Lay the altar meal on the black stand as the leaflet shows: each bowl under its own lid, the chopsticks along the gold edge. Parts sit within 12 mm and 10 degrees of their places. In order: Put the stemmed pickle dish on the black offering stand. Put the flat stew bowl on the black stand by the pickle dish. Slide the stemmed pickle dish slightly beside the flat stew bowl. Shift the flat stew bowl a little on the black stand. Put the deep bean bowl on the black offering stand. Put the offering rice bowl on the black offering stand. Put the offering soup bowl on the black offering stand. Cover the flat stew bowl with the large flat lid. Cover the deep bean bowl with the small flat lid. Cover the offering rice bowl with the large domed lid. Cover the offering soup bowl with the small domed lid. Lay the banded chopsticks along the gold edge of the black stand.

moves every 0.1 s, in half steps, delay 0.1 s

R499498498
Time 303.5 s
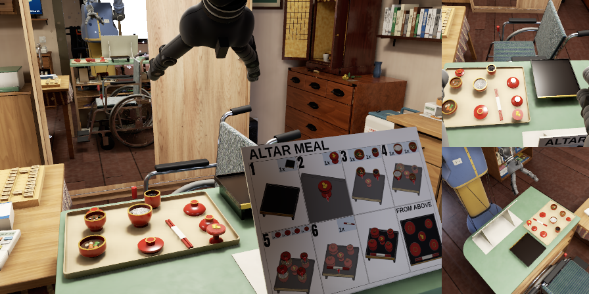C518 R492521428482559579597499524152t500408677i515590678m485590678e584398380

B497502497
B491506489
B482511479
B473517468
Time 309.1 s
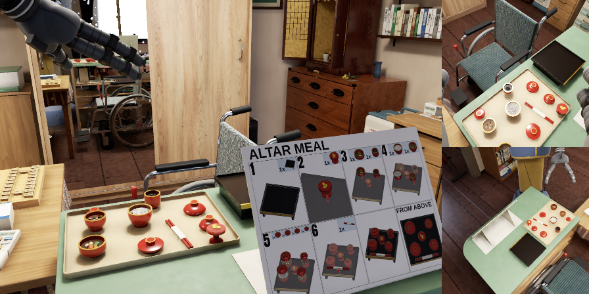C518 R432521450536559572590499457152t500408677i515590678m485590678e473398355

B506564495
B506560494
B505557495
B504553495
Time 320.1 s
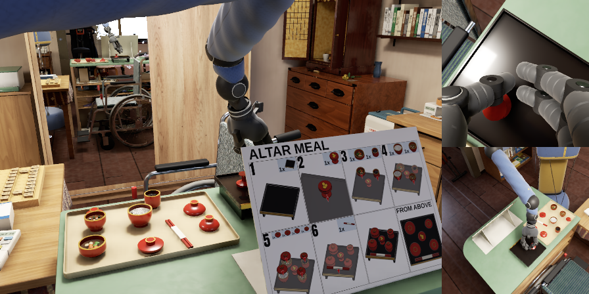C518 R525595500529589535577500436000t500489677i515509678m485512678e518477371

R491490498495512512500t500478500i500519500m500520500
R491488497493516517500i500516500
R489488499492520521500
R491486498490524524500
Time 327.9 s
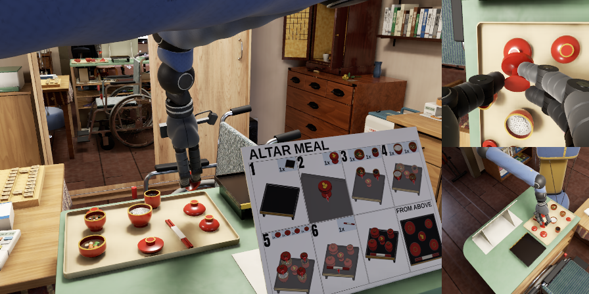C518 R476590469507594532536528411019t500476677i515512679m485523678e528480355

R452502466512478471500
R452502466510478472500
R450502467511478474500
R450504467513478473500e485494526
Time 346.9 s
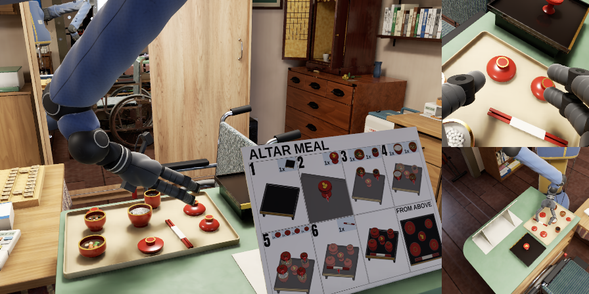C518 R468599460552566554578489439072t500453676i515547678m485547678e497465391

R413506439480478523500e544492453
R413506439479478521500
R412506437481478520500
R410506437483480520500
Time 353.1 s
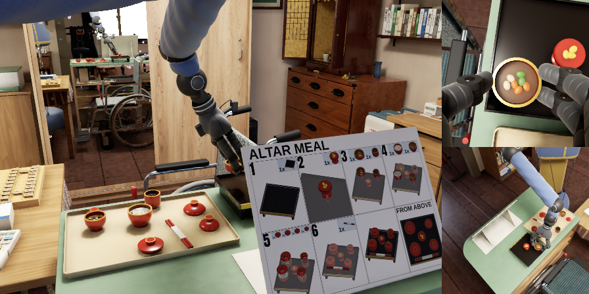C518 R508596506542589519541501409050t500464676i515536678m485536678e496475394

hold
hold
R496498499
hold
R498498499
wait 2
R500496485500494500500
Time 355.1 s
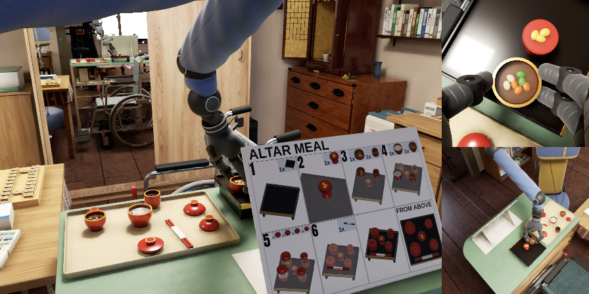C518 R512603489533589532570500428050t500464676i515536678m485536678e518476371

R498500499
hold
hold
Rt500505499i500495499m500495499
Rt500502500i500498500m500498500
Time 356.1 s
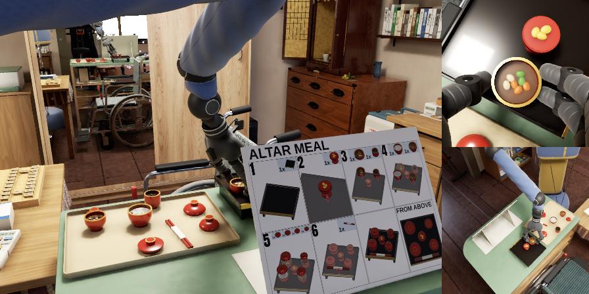C518 R512604489533589532569500428056t500461676i515539678m485539678e518476371

R498496499
hold
hold
R498494499
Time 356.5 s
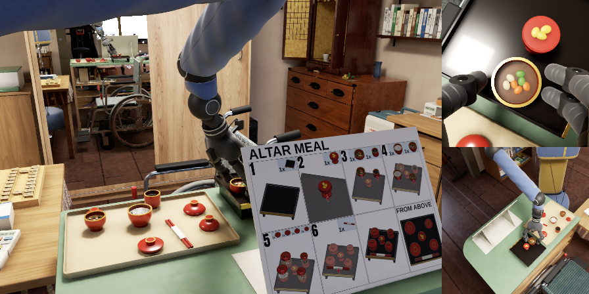C518 R512604489533589532569500428068t500454676i515544678m485545678e518476371

R498480499
R500464500
R512450505498498501500t500499500
R526444511497496503500
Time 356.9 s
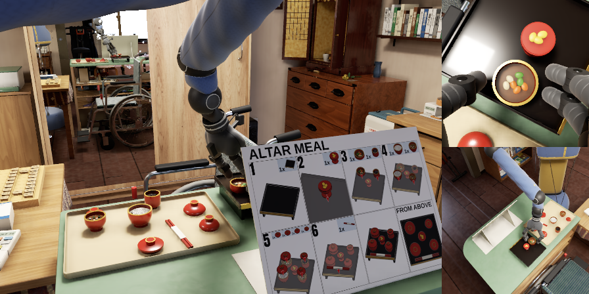C518 R513598489533589532570500429068t500454676i515544678m485545678e518473370

R544454516493492506500
R556472519490490507500
R553484517492490507500
R540490515495492506500
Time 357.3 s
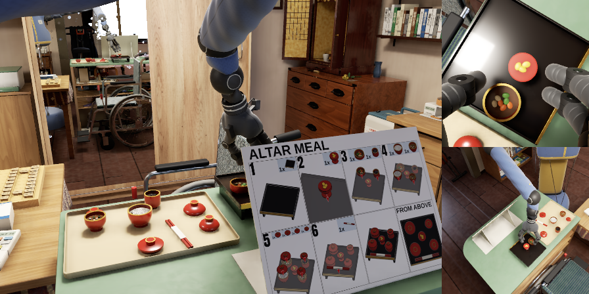C518 R524592493526592529574500433069t500454676i515544678m485545678e518471369

R521492506
hold
hold
hold
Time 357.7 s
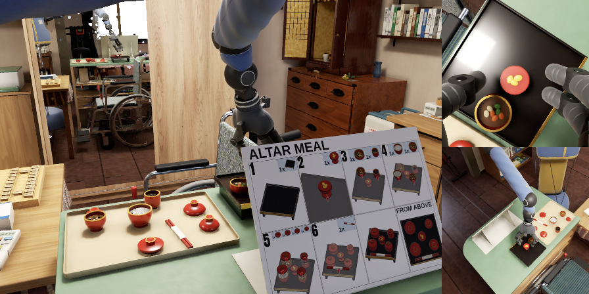C518 R527591494524593528576500435069t500454676i515544678m485545678e518471369

R496514501t500504500i500496500m500496500
R496530501t500505500i500495500m500495500
R496536499i500495500m500495500
R496534499t500501500i500499500m500499500
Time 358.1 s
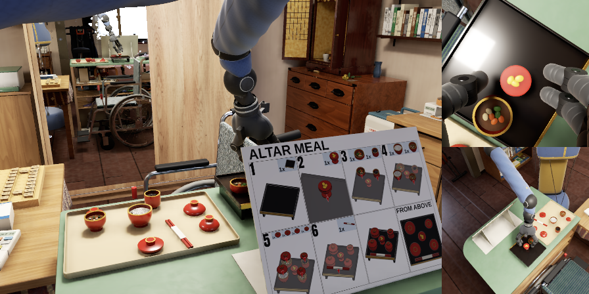C518 R526597494524593528576500434061t500458676i515541678m485541678e518474370

R496526499t500503500i500497500m500497500
R498518499i500498500
R498510499e495508510
Rt500500501m500499500e495504510
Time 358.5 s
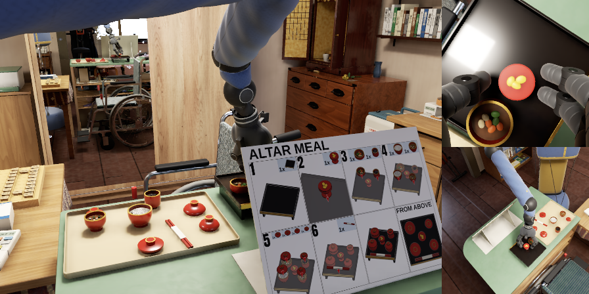C518 R526602494524593528575500434056t500460676i515539678m485539678e518477371

Rt500501500
hold
Rt500501500
hold
R498496499
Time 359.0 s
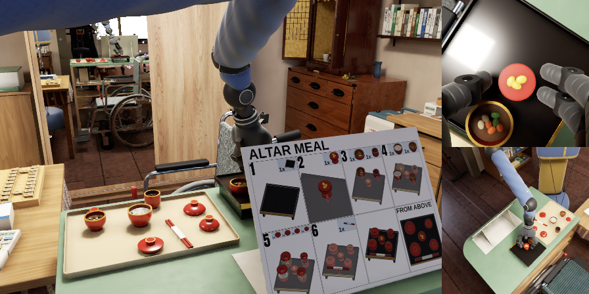C518 R526602494524593528576500434055t500461677i515539678m485538678e518476371

R498494499
hold
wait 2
Rt500505500i500495500m500495500
hold
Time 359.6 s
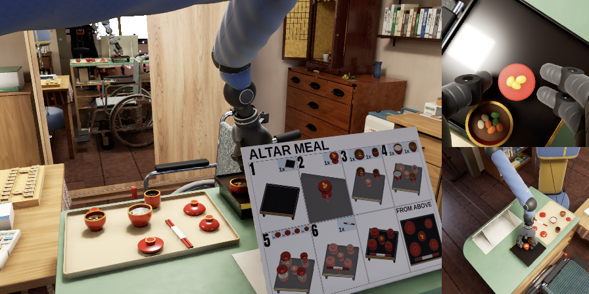C518 R526602494524593528576500434054t500462677i515538678m485538678e518476371

Rt500506500i500495500m500495500
Rt500506500i500495500m500495500
Rt500506500i500495500m500495500
Rt500505500i500495500m500495500
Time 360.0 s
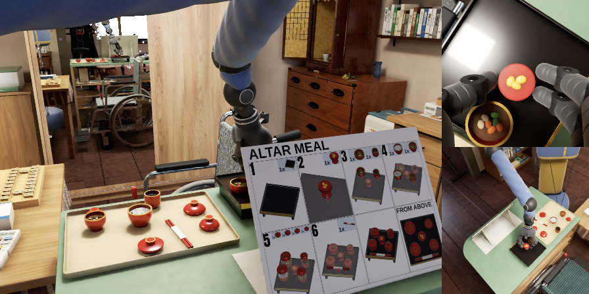C518 R526602494524593528576500434040t500469677i515531678m485531678e518476371

Rt500506500i500495500m500495500
Rt500501500i500499500m500499500
Rt500504498i500497499m500497499
Rt500507497i500495498m500495498
Rt500509497i500494498m500494498
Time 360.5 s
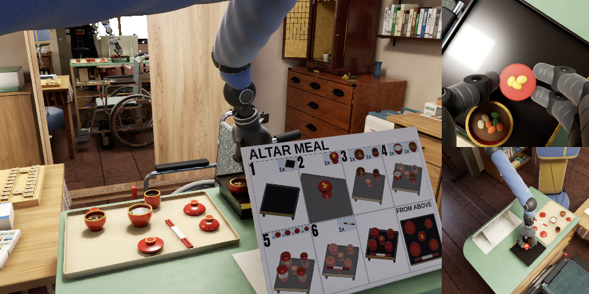C518 R526602494524593528576500434036t500471676i515530678m485529678e518476371

hold
R498494501i500494499m500494499
R497488503
R494486508
R492488515
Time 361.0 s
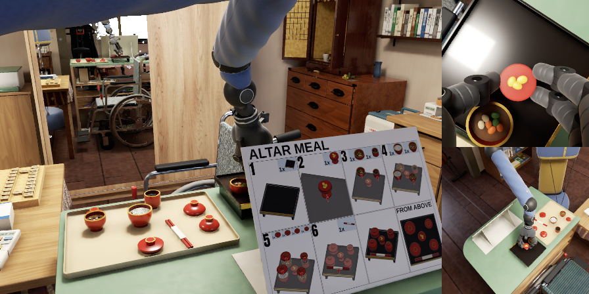C518 R526600495524593528576500434035t500472676i515529678m485529678e517476372

R493494519
R494498521
R494504516
R494506508499500498500
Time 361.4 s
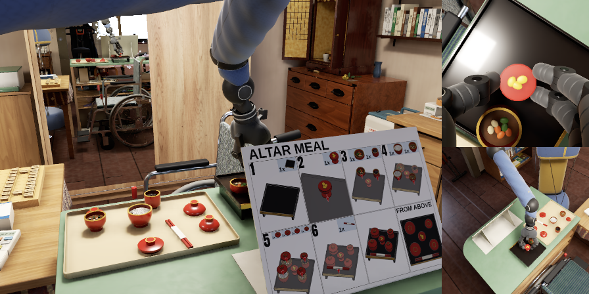C518 R525600499524593528576500435035t500472676i515529678m485529678e515477375

R497504503
hold
hold
hold
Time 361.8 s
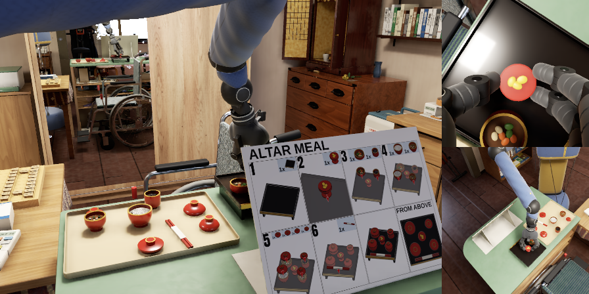C518 R525602500525593528576499434035t500472676i515529678m485529678e514477376

Rt500504499i500497499m500497499
Rt500499500i500499500m500499500
Rt500498500i500502500m500502500
Rt500497500i500503500m500503500
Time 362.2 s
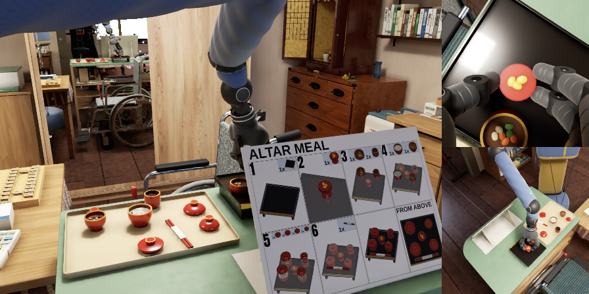C518 R525602500525593528576500434037t500470677i515530678m485530678e514477376

Rt500497500i500505500m500504500
Rt500492500i500508500m500508500
Rt500485500i500513500m500513500
Rt500487500
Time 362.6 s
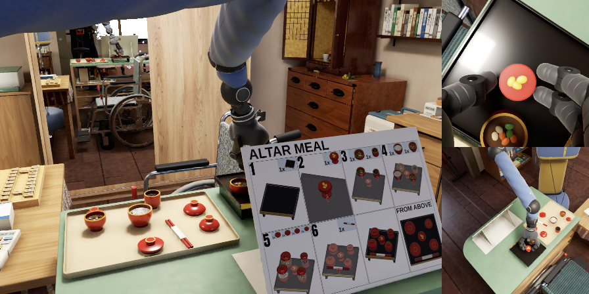C518 R525602500525593528576500434053t500462677i515538678m485537678e514477376

hold
hold
hold
hold
R498488499
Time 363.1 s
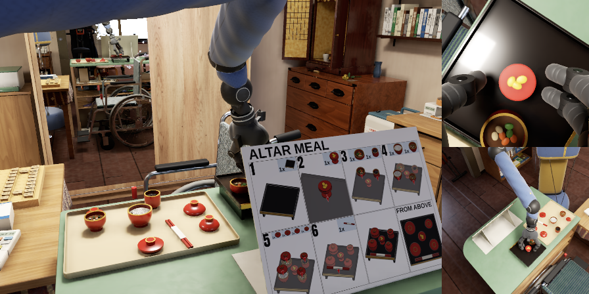C518 R525602500525593528576500434068t500454677i515545678m485544678e514477376

R498472499
R489456493
R473450479501498498500
R459462467507496494500
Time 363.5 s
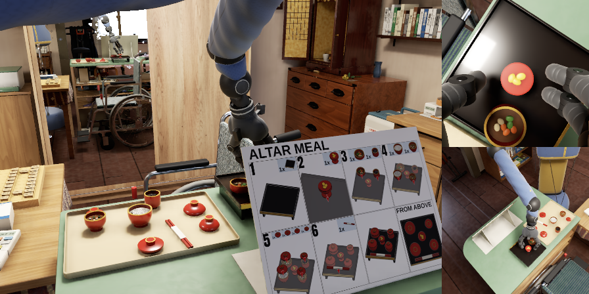C518 R523594498525592529576499435068t500454677i515545678m485544678e515473373

R450480459514494490500
R447496457515494489500
R455500463514496490500
R470502476508498493500
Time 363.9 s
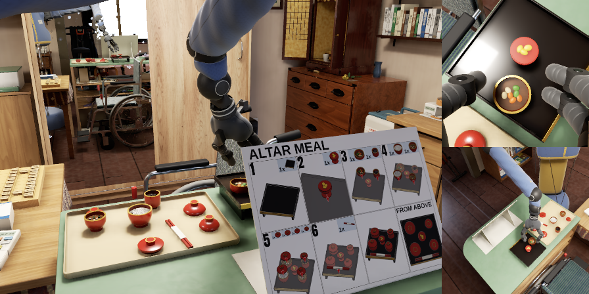C518 R513592489531587539578500438068t500454677i515545678m485544678e521470364

R483500491
hold
hold
hold
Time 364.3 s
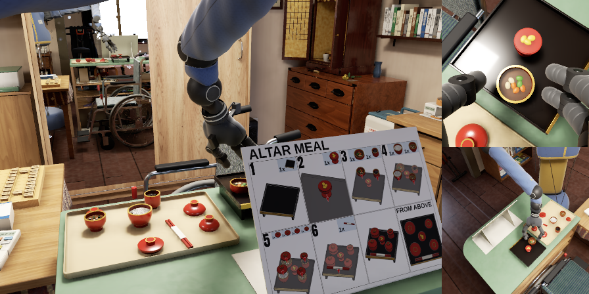C518 R511593488532586540579500438068t500454677i515545678m485544678e521470364

R499512498
R500530500
R500538500
R500536500e498522509
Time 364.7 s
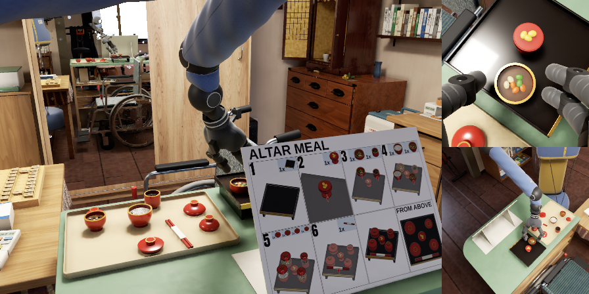C518 R512598488532586540578500438068t500454677i515545678m485544678e522473365

R498530499
R495520497
R495508497
hold
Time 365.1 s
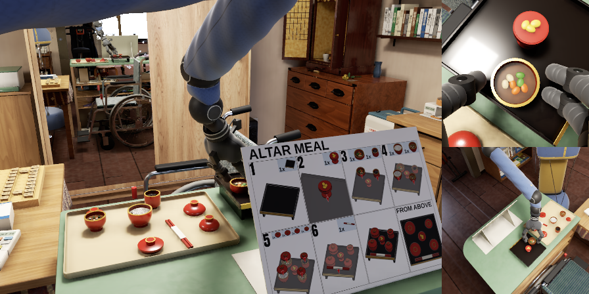C518 R512604488532586540579500438068t500454677i515545678m485544678e521475366

hold
R498496501
hold
hold
R496496501
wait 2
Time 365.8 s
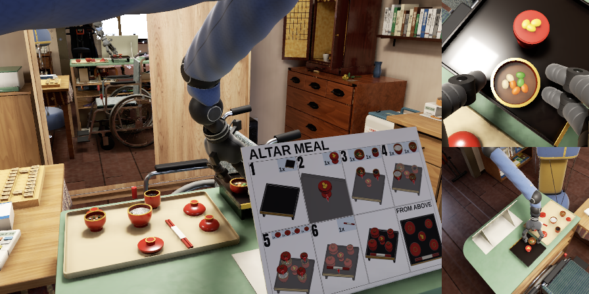C518 R512604489532586540579500438068t500454677i515545678m485544678e521476366

hold
Rt500505500i500495500m500495500
hold
Rt500505500i500495500m500495500
Rt500505500i500495500m500495500
Rt500505500i500495500m500495500
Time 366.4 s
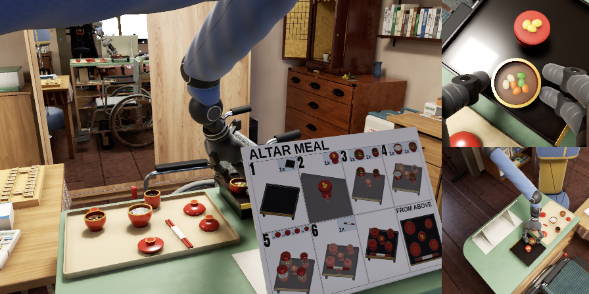C518 R512604489532586540579500438059t500459677i515540678m485540678e521476366

Rt500505500i500495500m500495500
Rt500501500i500495500m500499500
Ri500494500
Rt500503499i500498499m500497499
Rt500507499i500497499m500495499
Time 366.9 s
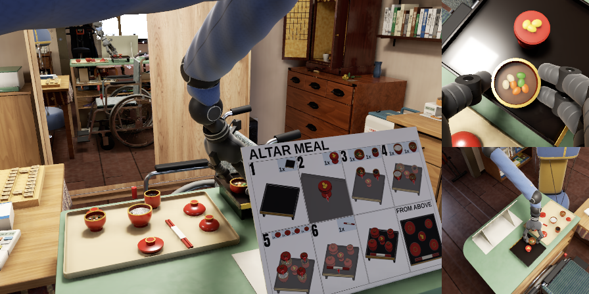C518 R512604489532586540579500438053t500461677i515535679m485537678e521476366

Rt500510498i500496499m500493499
Ri500495499
R498488499t500509498i500494499m500493499
R498470499
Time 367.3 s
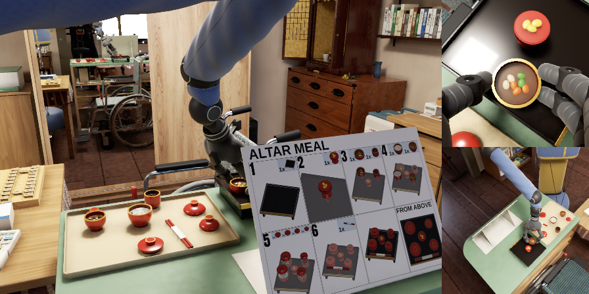C518 R512603489532586540579500438051t500463676i515536678m485537678e521475366

R497450503500502500500
R495436506500508500500
R493440519500518500500
R491458538499528498500
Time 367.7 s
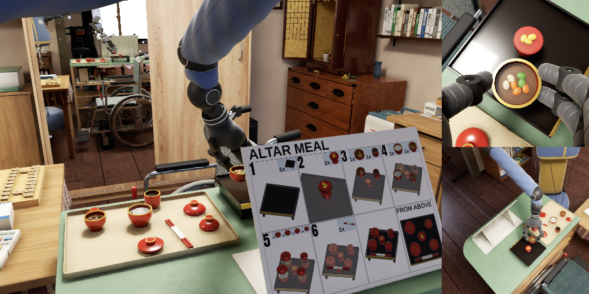C518 R512591490534586539574501433051t500463676i515536678m485537678e519470367

R487480552498534499500
R483496555498534499500
R486506550499534498500
R488516543499532498500
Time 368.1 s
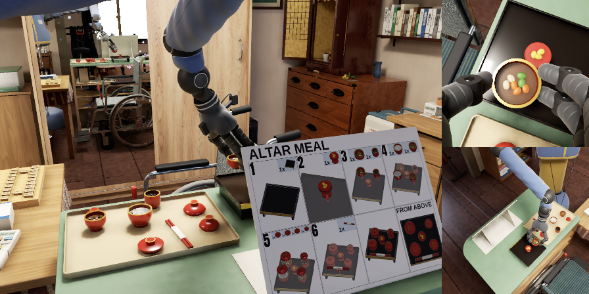C518 R509590501542586528556500417051t500463676i515536678m485537678e507472383

R489524533501526498500
R491528519501520498500
R494524508499512498500
hold
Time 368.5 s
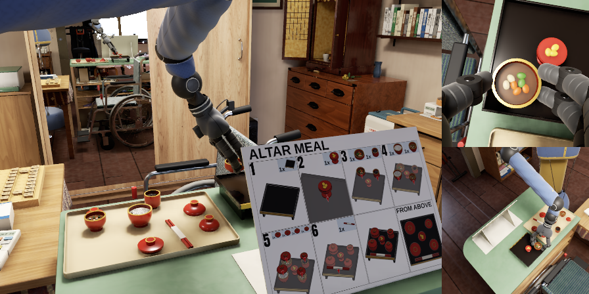C518 R508596506546586521542500409051t500463676i515536678m485537678e498479393

R496500499502502499500
hold
hold
R496514499
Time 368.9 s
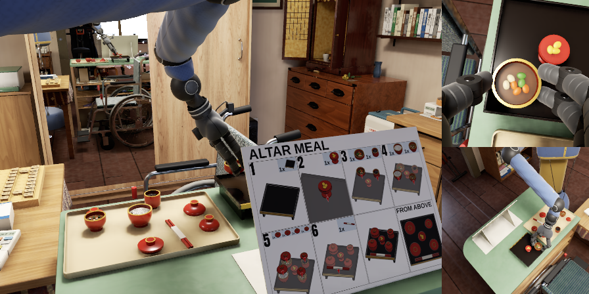C518 R508597506547586522541500409051t500463676i515536678m485537678e498479393

R493532498499500498500e489522514
R493534498
R496522499
R499512498
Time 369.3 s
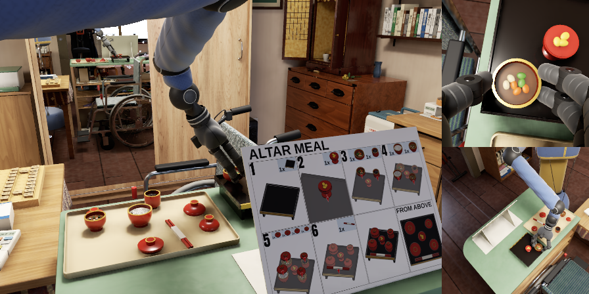C518 R507603506547586521541500409051t500463676i515536678m485537678e497482395

hold
R497500497
hold
R498500499t500506499i500495499m500494499
Rt500502500i500498500m500498500
Rt500499500i500501500m500501500
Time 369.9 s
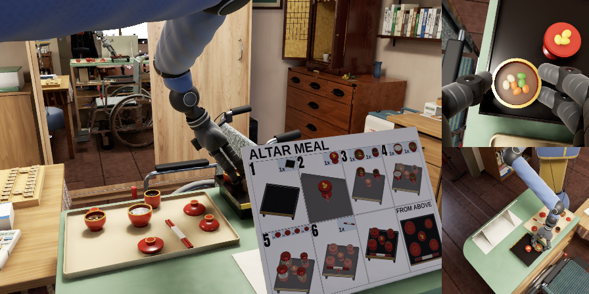C518 R507604506547586521541500409052t500462677i515536678m485537678e497483395

Rt500498500i500502500m500502500
Rt500497500i500504500m500504500
Rt500496500i500505500m500504500
Rt500493500i500508500m500509500
Ri500506500m500509500
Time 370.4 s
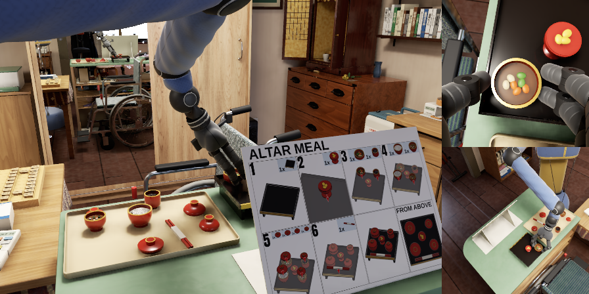C518 R507604506547586521541500409061t500458677i515541678m485540678e497483395

Rm500509500
Rm500506500
R498494499
R498478499
